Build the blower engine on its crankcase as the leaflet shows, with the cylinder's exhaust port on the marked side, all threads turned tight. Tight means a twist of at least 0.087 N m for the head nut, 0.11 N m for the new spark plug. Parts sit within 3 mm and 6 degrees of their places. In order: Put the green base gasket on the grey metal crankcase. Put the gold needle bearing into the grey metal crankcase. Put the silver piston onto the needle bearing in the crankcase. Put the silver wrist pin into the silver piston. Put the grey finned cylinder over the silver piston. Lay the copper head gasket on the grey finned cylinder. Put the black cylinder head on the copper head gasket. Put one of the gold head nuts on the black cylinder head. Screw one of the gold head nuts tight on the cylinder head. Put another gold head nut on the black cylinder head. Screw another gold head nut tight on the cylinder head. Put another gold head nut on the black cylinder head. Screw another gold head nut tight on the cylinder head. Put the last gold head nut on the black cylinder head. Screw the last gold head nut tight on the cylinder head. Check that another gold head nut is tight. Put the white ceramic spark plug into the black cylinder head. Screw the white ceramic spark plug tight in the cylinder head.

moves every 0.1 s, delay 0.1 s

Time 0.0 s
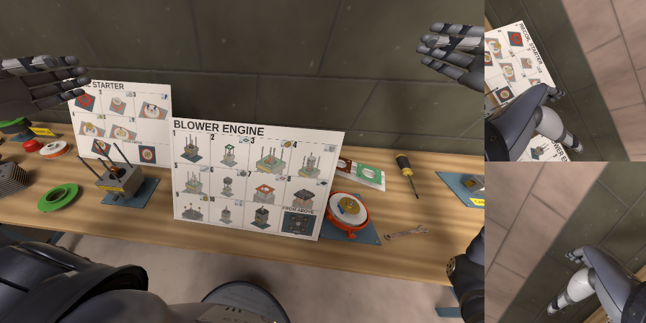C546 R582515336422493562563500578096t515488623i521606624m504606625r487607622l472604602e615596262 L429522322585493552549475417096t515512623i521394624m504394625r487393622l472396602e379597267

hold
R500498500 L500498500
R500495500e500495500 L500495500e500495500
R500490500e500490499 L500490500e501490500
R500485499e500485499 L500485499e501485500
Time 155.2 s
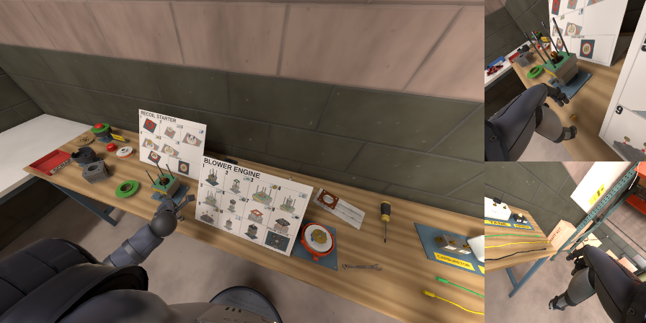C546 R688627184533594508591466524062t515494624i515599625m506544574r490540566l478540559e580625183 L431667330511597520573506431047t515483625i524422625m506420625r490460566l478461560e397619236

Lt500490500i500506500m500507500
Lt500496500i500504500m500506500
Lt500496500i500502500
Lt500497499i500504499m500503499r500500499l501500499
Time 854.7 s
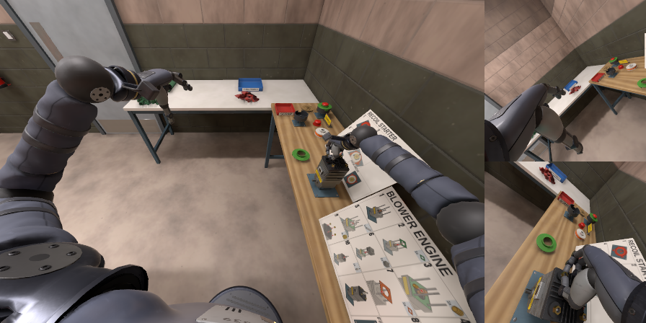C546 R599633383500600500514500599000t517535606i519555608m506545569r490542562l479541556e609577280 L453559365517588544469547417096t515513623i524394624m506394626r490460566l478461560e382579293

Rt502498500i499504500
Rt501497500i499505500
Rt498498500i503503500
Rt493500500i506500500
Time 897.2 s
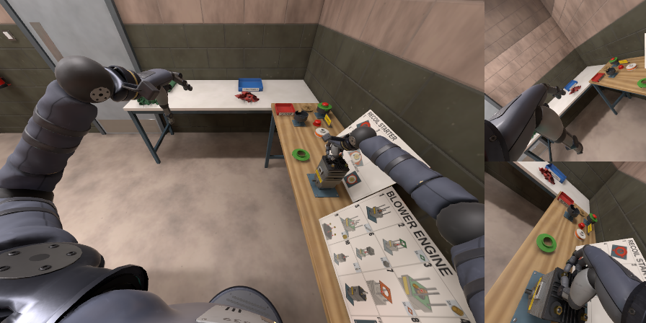C546 R599633383500600500514500599002t517534606i519558607m507544568r490541561l478540555e609578280 L453559365517588544469547417096t515513623i524394624m506394626r490460566l478461560e382579294

Rt491501500i507498500m500500503r500500502
Rt491502500i506497500l501500502
Rt496503500i502496500m500500502r500500502
Rt502505499i499494499l500500501
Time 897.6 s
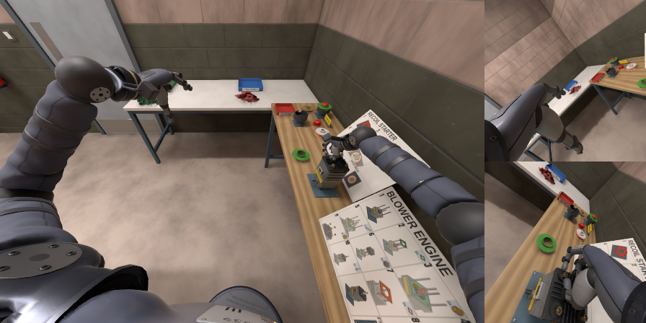C546 R599633383500600500514500599003t509533606i527558608m507544572r490541563l479540557e609578280 L453560365517588544469547417096t515513623i524394624m506394626r490460566l478461560e382579293

Rt505507499i496492498r500500501
Rt506506499i496493498
Rm500500501l500500501
Rt505504498r500500501
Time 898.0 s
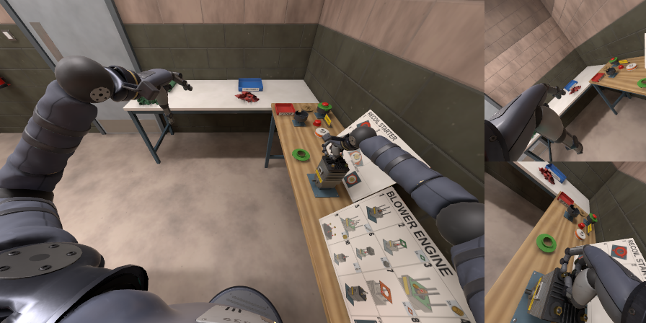C546 R599633383500600500514500599000t510538606i526553608m507544573r490541565l479540558e609578280 L453560365517588544469547417096t515513623i524394624m506394626r490460566l478461560e382579293

Rt505503498i496496497
Rt506503498
Rt507503498
Ri497496497
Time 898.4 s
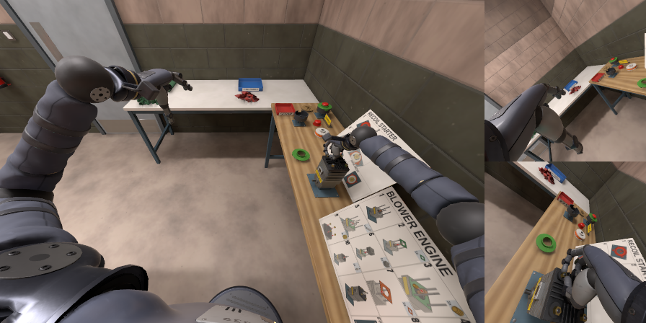C546 R599633383500600500514500599000t511537606i523554608m507544574r490541566l479540559e609578280 L453560365517588544469547417096t515513623i524394624m506394626r490460566l478461560e382579293

Rt507504498
hold
Rt504498500i498501499
Ri499503499
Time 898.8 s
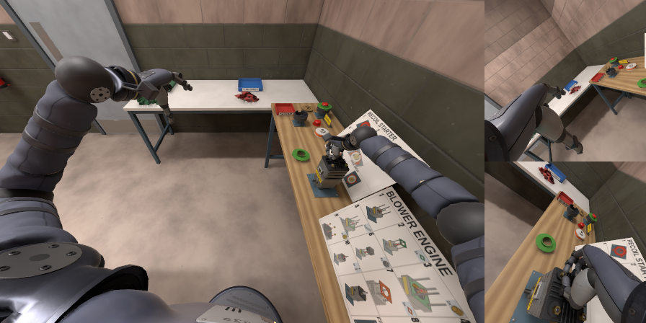C546 R600633383500600500514500599000t515536607i520555609m507544574r490541566l479540559e609578280 L453559365517588544469547417096t515513623i524394624m506394626r490460566l478461560e382579294

Rt503497499i499505499
Rt501498500i501504500
Rt496499499i504502500
Rt492501500i508499500
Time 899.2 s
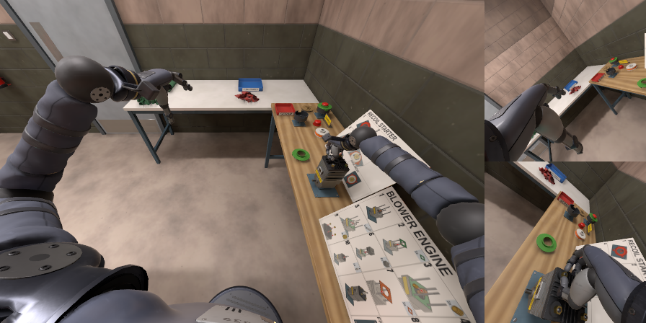C546 R599633383500600500514500599004t518533606i519559607m507544574r490541566l479540559e609578280 L453559365517588544469547417096t515513623i524394624m506394626r490460566l478461560e382579294

Rt490502500i508497500
Rt493503500i505496500
Rt498504499i500495499
Rt504507499i497493498
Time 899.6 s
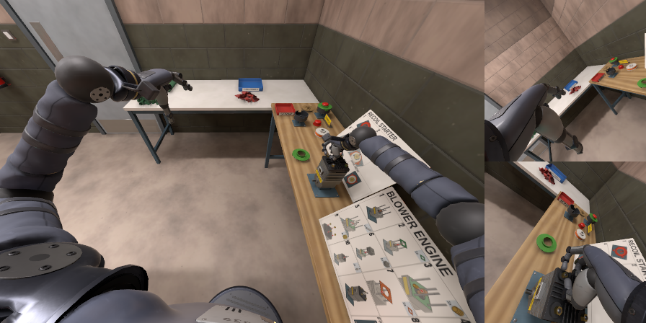C546 R599633383500600500514500599002t508534606i527557608m507544574r490541566l479540559e609578280 L453559365517588544469547417096t515513623i524394624m506394626r490460566l478461560e382579293

Rt506507499i495492498
Rt506504499
Ri497496498
Rt505504498
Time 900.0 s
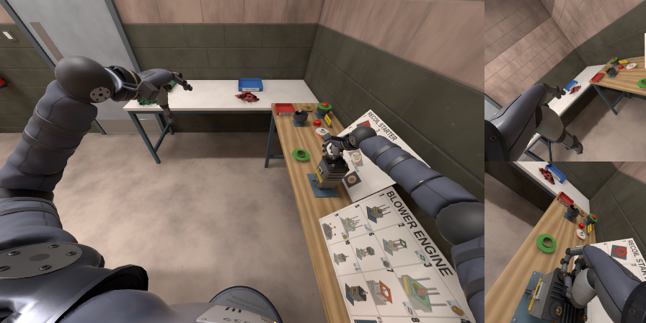C546 R599633383500600500514500599000t510537607i525553608m507544574r490541566l479540559e609578280 L453559365517588544469547417096t515513623i524394624m506394626r490460566l478461560e382579294

Rt505504498i497496497
Rt506504498
Ri496496497
Rt506505497
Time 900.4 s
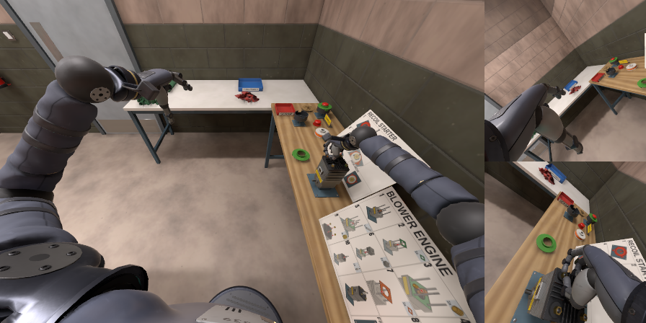C546 R599633383500600500514500599000t512536607i523554608m507544574r490541566l479540559e609578280 L453559365517588544469547417096t515513623i524394624m506394626r490460566l478461560e382579294

hold
Rt505505497
Rt502499500i499502500
Rt502498499i500505499
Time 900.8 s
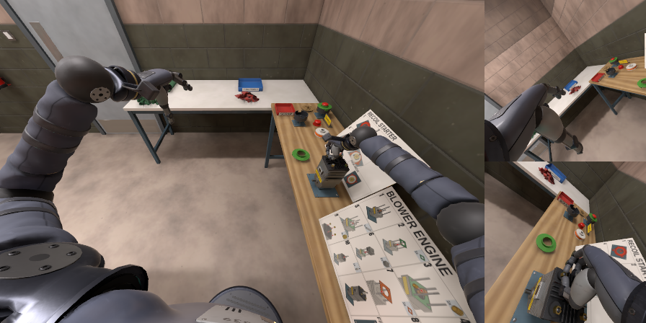C546 R599633383500600500514500599000t516535607i519555608m507544574r490541566l479540559e609578280 L453559365517588544469547417096t515513623i524394624m506394626r490460566l478461560e382579294

Rt501497500
Rt498498500i503503500
Rt494500500i506500500
Rt491502500i508497500
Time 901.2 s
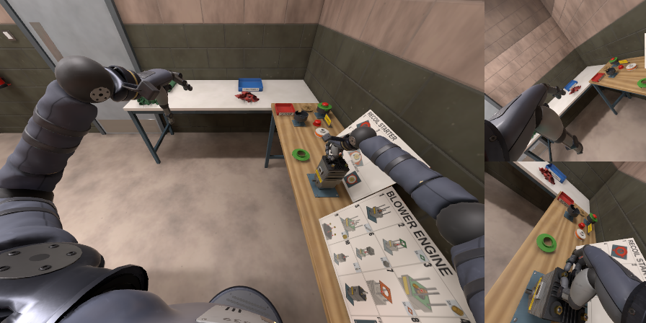C546 R599633383500600500514500599005t517532606i520560607m507544574r490541566l479540559e609578280 L453559365517588544469547417096t515513623i524394624m506394626r490460566l478461560e382579294

Rt492502500i506497500
Rt497504500i502495500
Rt502506499i498494499
Rt505508498i495492498
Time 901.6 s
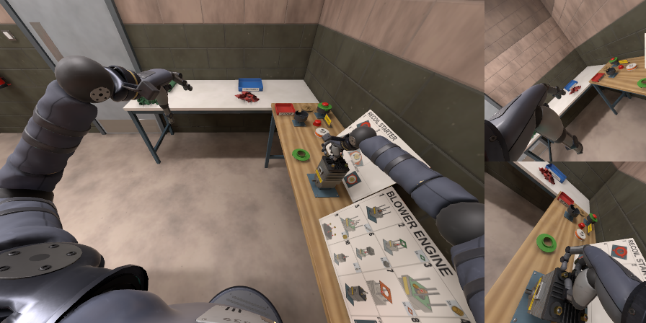C546 R599633383500600500514500599001t508534606i528557608m507544574r490541566l479540559e609578280 L453559365517588544469547417096t515513623i524394624m506394626r490460566l478461560e382579294

Rt506505499
hold
hold
hold
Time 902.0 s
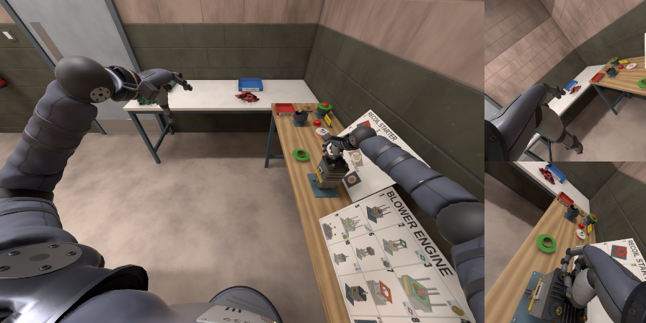C546 R599633383500600500514500599000t510537607i525554608m507544574r490541566l479540559e609578280 L453559365517588544469547417096t515513623i524394624m506394626r490460566l478461560e382579294

Rt504504498
hold
hold
hold
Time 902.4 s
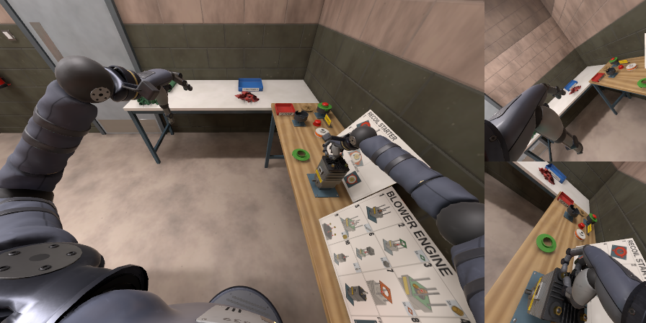C546 R599633383500600500514500599000t511537607i525554608m507544574r490541566l479540559e609578280 L453559365517588544469547417096t515513623i524394624m506394626r490460566l478461560e382579294

Ri497496497
Rt500500499i499501499
Rt498498499i501503499
Rt498497499i503504499
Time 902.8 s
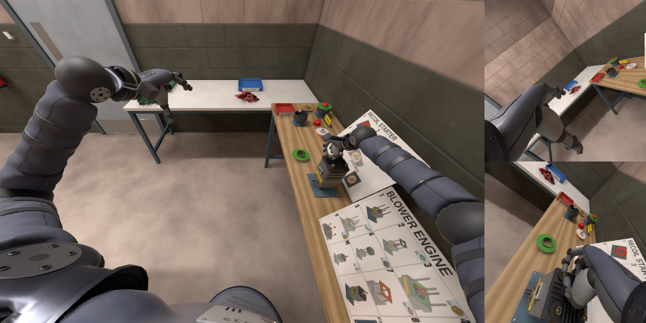C546 R599633383500600500514500599000t512536607i524554608m507544574r490541566l479540559e609578280 L453560365517588544469547417096t515513623i524394624m506394626r490460566l478461560e382579294

Rt498498500i503503500
Rt498499500i503501500
Rt497500500i502499500
hold
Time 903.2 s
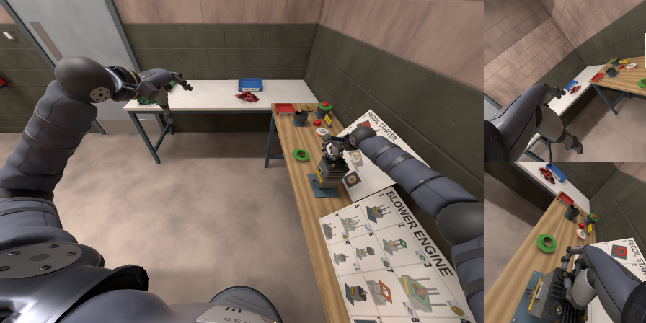C546 R599633383500600500514500599002t509534606i527558608m507544574r490541566l479540559e609578280 L453559365517588544469547417096t515513623i524394624m506394626r490460566l478461560e382579293

Rt499501500i499498500
Rt502504499i497495499
Rt505507499i496493498
Rt506507499i496493498
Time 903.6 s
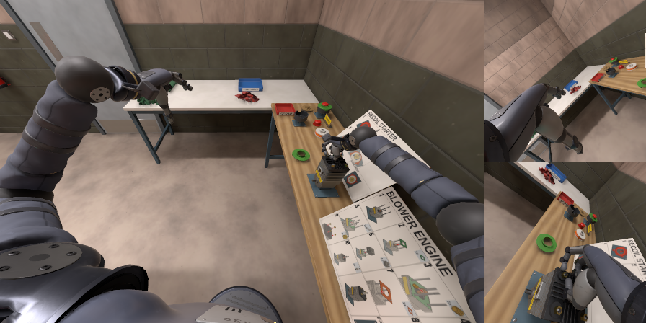C546 R599633383500600500514500599000t508535606i527555607m507544574r490541566l479540559e609578280 L453559365517588544469547417096t515513623i524394624m506394626r490460566l478461560e382579294

Rt505504499
hold
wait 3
Ri497496497
hold
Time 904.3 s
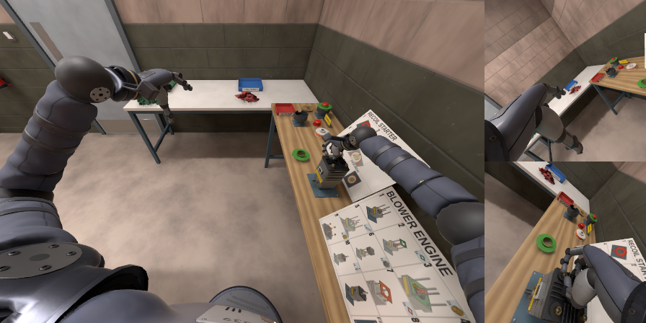C546 R599633383500600500514500599000t511537606i525553608m507544574r490541566l479540559e609578280 L453559365517588544469547417096t515513623i524394624m506394626r490460566l478461560e382579294

Rt504504498
hold
Rt502504499i499497498
Rt499500499i502500499
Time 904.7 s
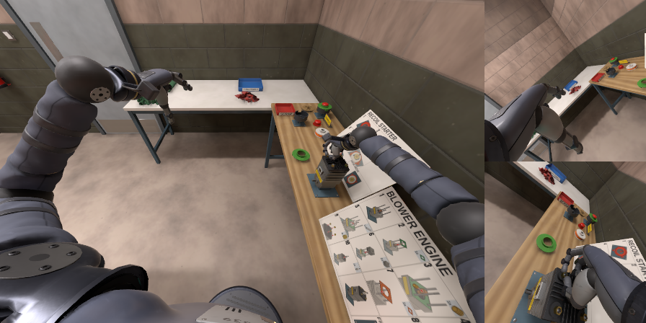C546 R599633383500600500514500599000t511537606i524554608m507544574r490541566l479540559e609578280 L453559365517588544469547417096t515513623i524394624m506394626r490460566l478461560e382579294

Rt497498500i503503500
Rt498497500i502504500
Rt502497500i499505500
Rt506497500i495504500
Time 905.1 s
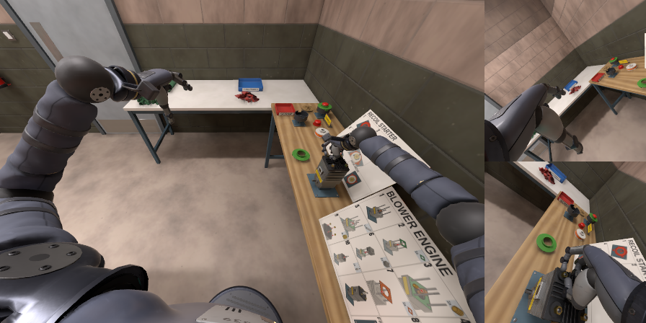C546 R599633383500600500514500599000t509535606i527557608m507544574r490541566l479540559e609578280 L453560365517588544469547417096t515513623i524394624m506394626r490460566l478461560e382579293

Rt508497500i493503500
Rt499500500i501500500
Rt500499500i499501500
Rt503499500i497503500m500500501r500499500l500499501
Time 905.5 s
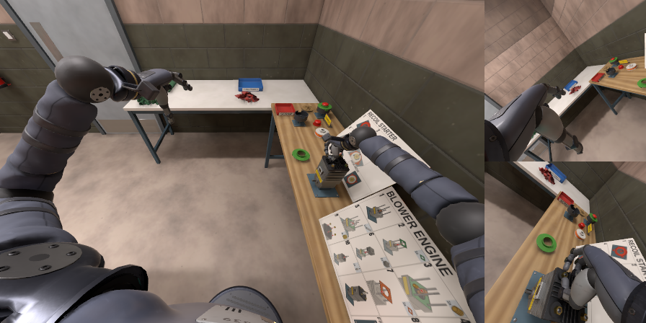C546 R599633383500600500514500599004t514533606i523560608m507544574r490541566l479540559e609578280 L453559365517588544469547417096t515513623i524394624m506394626r490460566l478461560e382579294

Rt505498500
R500500500500498500500t503499500i497501500
R500500500500495500500i498500500
R500500500500491500500
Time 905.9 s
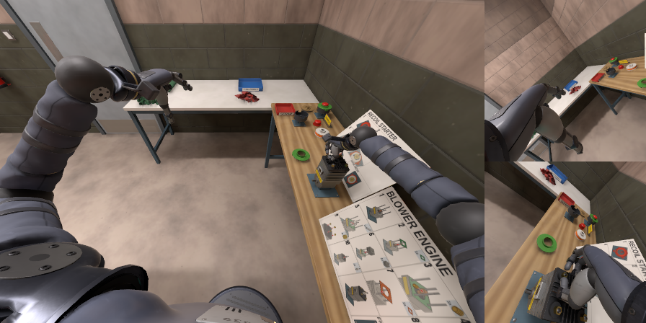C546 R599633383500600500512500599007t517531606i519563608m507544574r490540566l478539560e609578280 L453559365517588544469547417096t515513623i524394624m506394626r490460566l478461560e382579294

R500500500500486500500
R499500500500484500500
R499500500500484500500
R499499500500486501500
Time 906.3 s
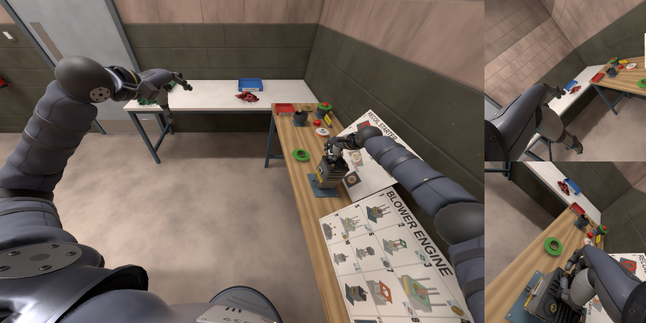C546 R599633384500600500491500600007t517531606i518562608m507544574r490540566l478539560e608578280 L453559365517588544469547417096t515513623i524394624m506394626r490460566l478461560e382579294

R499500499500489501500
R499500499500493500500
R500500500
R500500500500499500500
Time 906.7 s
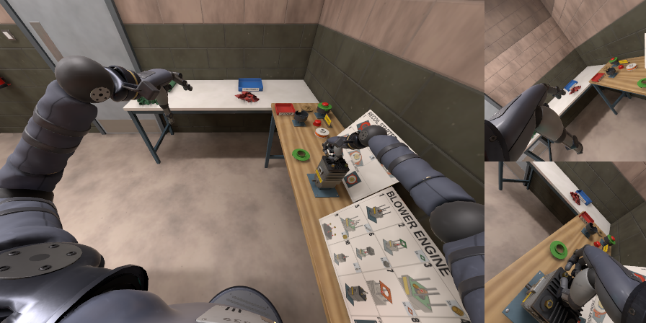C546 R599633383500600500477500597007t517531606i518562608m507544574r490540566l478539560e607579281 L453559365517588544469547417096t515513623i524394624m506394626r490460566l478461560e382579293

hold
hold
Rt500505500i501495500
hold
Ri500495500
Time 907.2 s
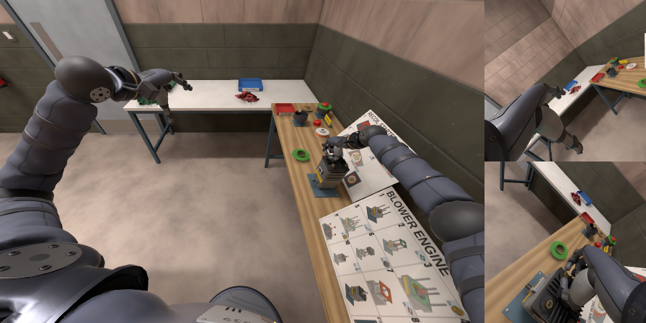C546 R599633383500600500477500597006t517532606i518562608m507544574r490540566l478539560e607579281 L453559365517588544469547417096t515513623i524394624m506394626r490460566l478461560e382579294

Rt500498500i500495500
Rt500497500i500495500
Rt501504497i501495496m500500499r500500499l501500499
R500500500t502513493i503488492m500500497r500500497l501500497
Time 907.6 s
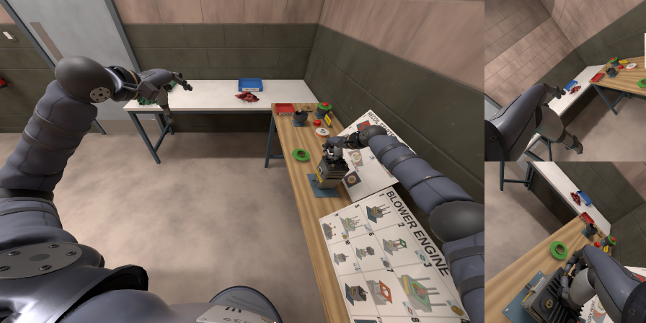C546 R599633383500600500477500597002t517533607i518556609m507544575r490540566l478539560e607579281 L453559365517588544469547417096t515513623i524394624m506394626r490460566l478461560e382579294

Rt502519490i504483488
Rm500500497r500500497l501500497
Rt502518490m500500497r500500497l501500497
Rm500500497
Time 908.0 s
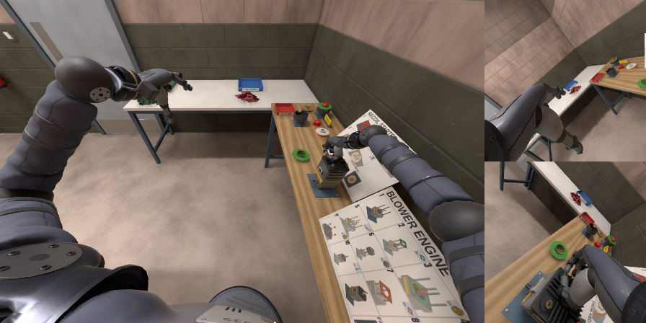C546 R599633384500600500477500597000t518535606i519556608m507544572r490540563l479539557e607579281 L453559365517588544469547417096t515513623i524394624m506394626r490460566l478461560e382579294

Ri504482487m500500497r500500497l500500498
R500500499500503500500m500500497r500500497l500500498
R500500499500508500500
R500500499499513500500m500500497r499501498l500501498
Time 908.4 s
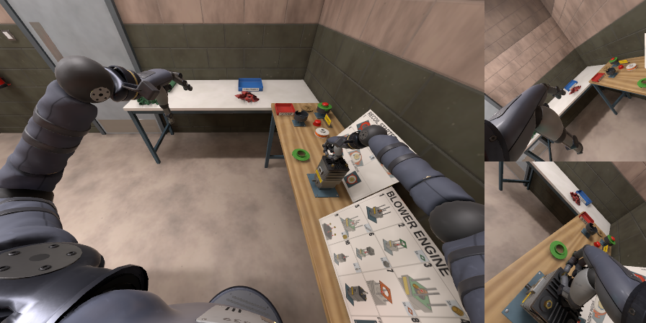C546 R599633383500600500479499598000t518535606i519556609m507544568r491540559l479539554e607579281 L453560365517588544469547417096t515513623i524394624m506394626r490460566l478461560e382579293

R500500499499516500500e504495499
R500500499500517500500m500500497
R500500499500517500500m500501498r500501499l500501499
R500500499500517500500
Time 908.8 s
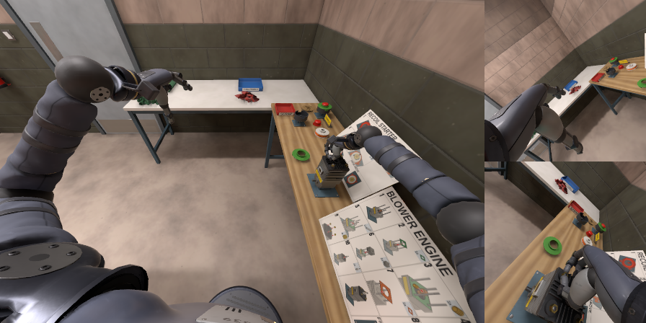C546 R599633383500600500501500600000t518535606i519556609m507544565r490541558l479540552e609577280 L453559365517588544469547417096t515513623i524394624m506394626r490460566l478461560e382579293

R500500499500517499500
R500500499500517500500t501518489m500500499r500501499l500501499
R500500499500517500500
R500500499500515500500
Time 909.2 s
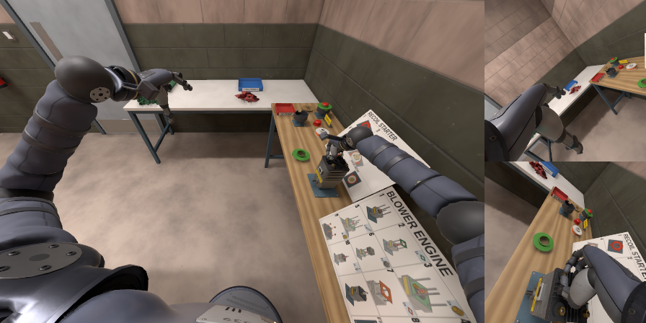C546 R599633383500600500526500596000t518535606i519556609m507545563r490542557l478541551e609577280 L453559365517588544469547417096t515513623i524394624m506394626r490460566l478461560e382579293

R500500499500511500500
R500500499499508500500
R500500499499507500500
R500500499500507500500
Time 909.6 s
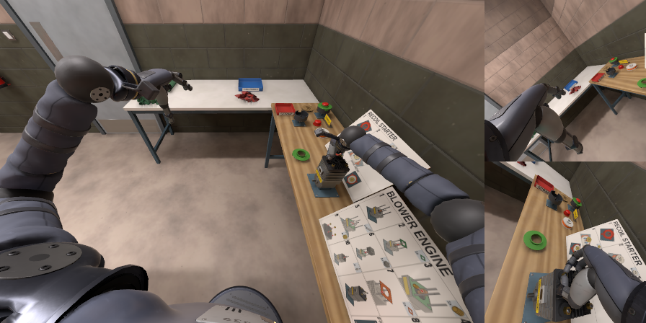C546 R599633383500600500543500590000t518535606i519556609m507545562r490542556l478542551e607577282 L453559365517588544469547417096t515513623i524394624m506394626r490460566l478461560e382579293

R500500499500507500500
R500500499500507500500e498496502
R500500499500507500500
R500500499500506500500
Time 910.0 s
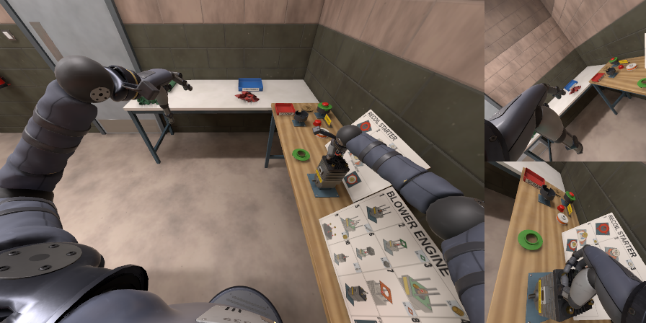C546 R599633383500600500553500585000t518535606i519556609m507545562r490542556l478542551e605577283 L453559365517588544469547417096t515513623i524394624m506394626r490460566l478461560e382579293

R500500499500506500500
R500500499500507500500
R500500499500507500500
R500500499500507500500
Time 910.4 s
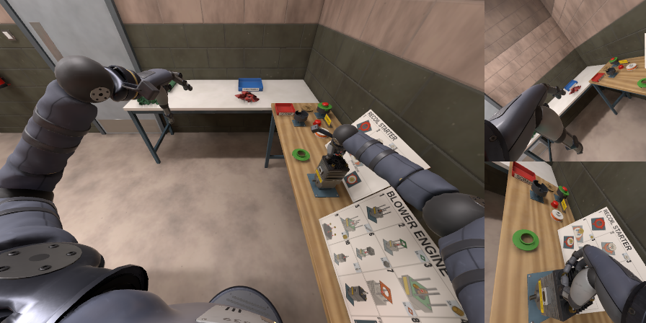C546 R599633383500600500561500579000t517535606i519556609m507545562r490542556l478542551e604576284 L453559365517588544469547417096t515513623i524394624m506394626r490460566l478461560e382579293

R500500499500507501500
R500500499500507501500
R500500499499507500500
R500500499499507500500
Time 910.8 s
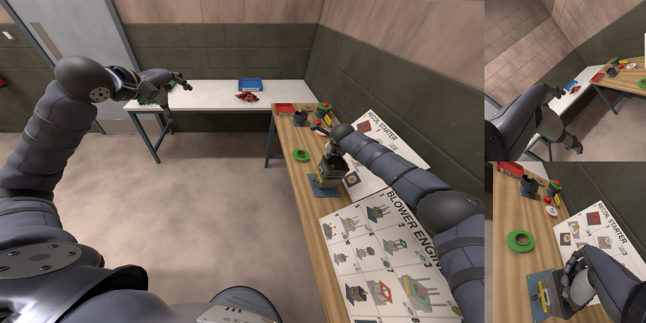C546 R599633383500600501569500572000t517535606i519556609m507545562r490542556l478542551e602577286 L453559365517588544469547417096t515513623i524394624m506394626r490460566l478461560e382579293

R500500498500507500500
R500500498500507500500
R500500498500507500500
R500499499500505500500
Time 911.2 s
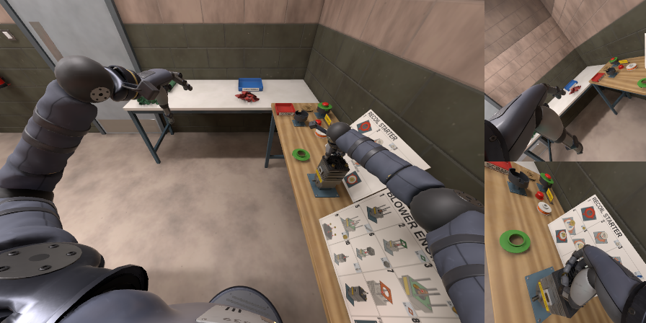C546 R599633382500600500577500564000t517535606i519556609m507545562r490542556l478542551e599576287 L453559365517588544469547417096t515513623i524394624m506394626r490460566l478461560e382579293

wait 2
Rt502514491i503485490r500501500
Rt501506497i501494497
Rt500499500i500501500r500499500
Rt500498500i500502500r500499500
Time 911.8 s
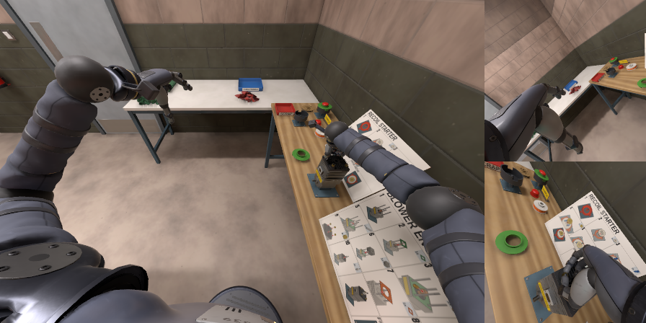C546 R599633383500600500579500561000t517535606i519556609m507545562r490543556l478542551e598576288 L453559365517588544469547417096t515513623i524394624m506394626r490460566l478461560e382579293

R500500499t500496500i500503499
Rt500496500i500504500
hold
Rt501500500i499504500m500499503r500499502l500499501
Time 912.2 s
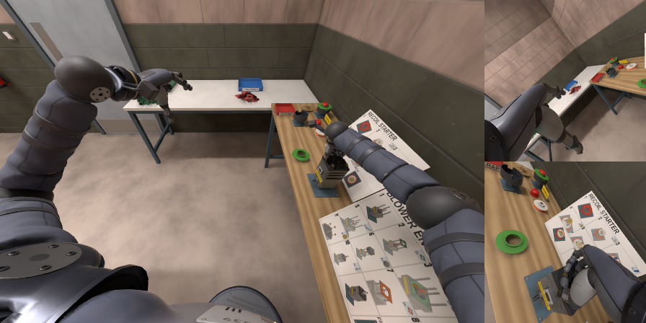C546 R599633382500600500579500561005t517532606i519559608m507545562r490542556l478542551e598577288 L453559365517588544469547417096t515513623i524394624m506394626r490460566l478461560e382579294

Rm500499506r500499505l501498505
Ri499501499r500500507l501498506
Rm499500506r500499507l501499506
Rm499500506
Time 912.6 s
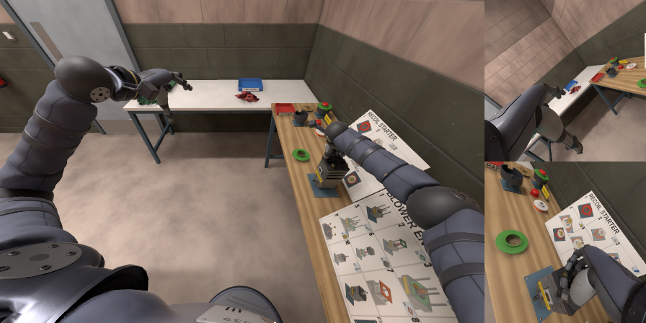C546 R599633382500600500579500561007t518532606i518563608m507543568r490541561l479540555e598577288 L453559365517588544469547417096t515513623i524394624m506394626r490460566l478461560e382579294

Rr500500502l500500502
Rr500500501l500500502
R500500500500496500500m500500502r500500501
R500500500500490500500
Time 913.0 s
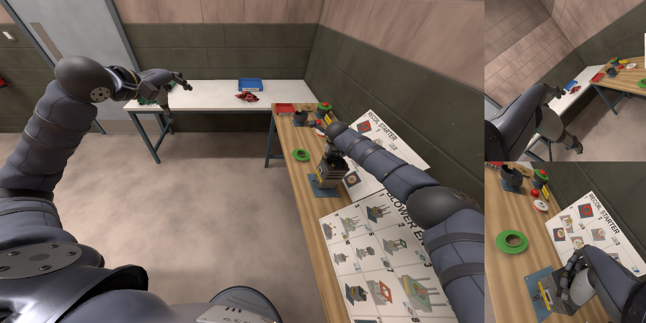C546 R599633382500600500579500561006t518532606i518562608m506543573r490540565l479539559e598577288 L453559365517588544469547417096t515513623i524394624m506394626r490460566l478461560e382579294

R501500500500484500500
R500500500500479500500
R500500500500475501500
R500499500500473501500e516497489
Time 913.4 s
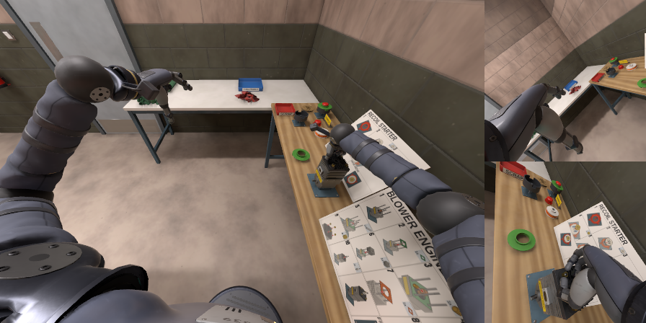C546 R599633383500600500563500577006t518532606i518563608m506543574r490540566l479539560e603577285 L453559365517588544469547417096t515513623i524394624m506394626r490460566l478461560e382579294

R500500501500473500500
R500500501500473500500
R500500500500473500500
R500500500500473500500
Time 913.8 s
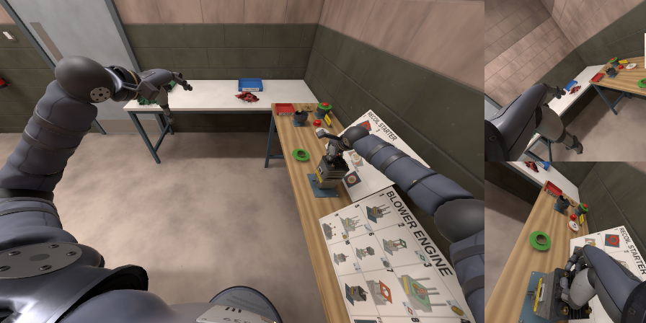C546 R599633383500600500527500596006t518532606i518562608m506543574r490540566l479539560e608577281 L453559365517588544469547417096t515513623i524394624m506394626r490460566l478461560e382579294

R501500500500474500500
R500500501500477500500
R500500501500482500500
R500500500500487500500
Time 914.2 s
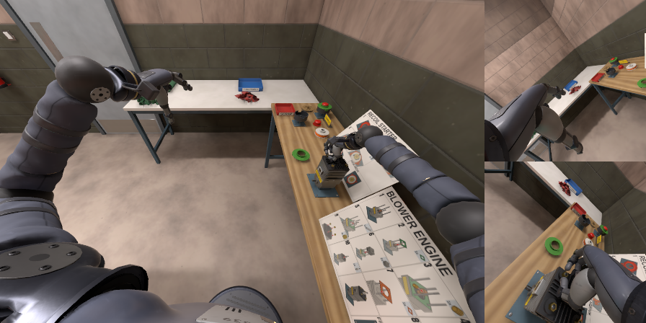C546 R599633383500600500489500599006t518532606i518563608m506543574r490540566l479539560e608578281 L453559365517588544469547417096t515513623i524394624m506394626r490460566l478461560e382579294

R499500499500493500500
hold
hold
R501500500
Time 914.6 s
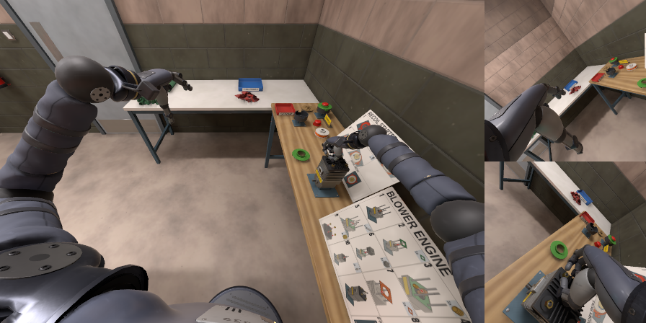C546 R599633383500600500477500597006t518532606i518563608m506543574r490540566l479539560e607578281 L453560365517588544469547417096t515513623i524394624m506394626r490460566l478461560e382579293

hold
Rt500503500i501497500
Rt500505500i501495500
hold
Rt500501500i500495500
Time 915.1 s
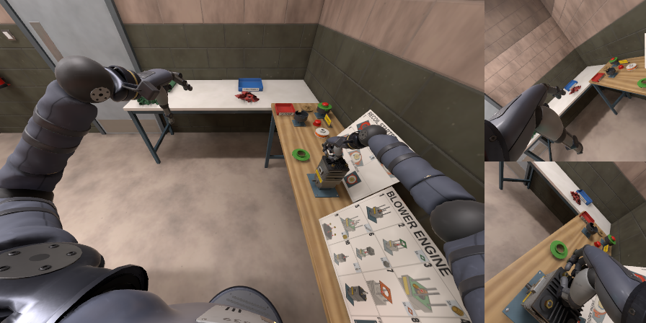C546 R599633383500600500477500597003t518534606i518560608m506543574r490540566l479539560e607578281 L453560365517588544469547417096t515513623i524394624m506394626r490460566l478461560e382579293

Rt500497500i500495500
Rt500499499i500498499
R500500500t501508495i502491494m500500498r500500498l500500498
Rt502517491i503486490m500500497r500500497
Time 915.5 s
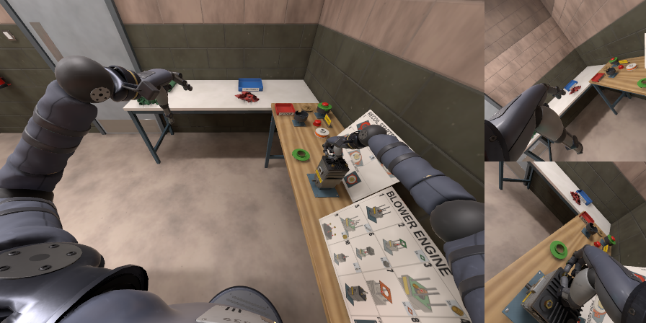C546 R599633383500600500477500597002t518533606i518556609m506543574r490540566l479539560e607578281 L453560365517588544469547417096t515513623i524394624m506394626r490460566l478461560e382579293

Rt502518490i504483489m500500497l501500497
Rm500500497r500500497
Rt502517490i504482488m500500497r500500497l501501498
Rm500500497l500500498
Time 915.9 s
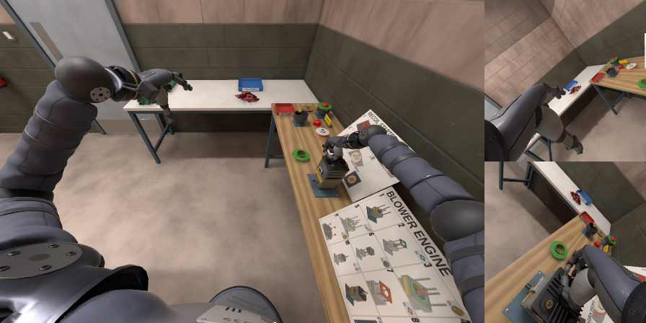C546 R599633383500600500477500597000t517535606i518556608m506543571r491540563l479539557e607578281 L453560365517588544469547417096t515513623i524394624m506394626r490460566l478461560e382579293

Rm500500497r500500497l500500498
hold
R500500499500502500500m500500497r499500497l500500498
R500500499500508500500
